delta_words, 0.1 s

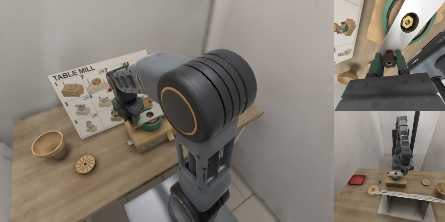R -136 499 389, 0 100 0, 94 0 -34, 31. Base. Camera 662, 0 76 65, 100 0 0

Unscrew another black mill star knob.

R left 1 away 2 tipaway 1 ccw 29 close 31 B500500500
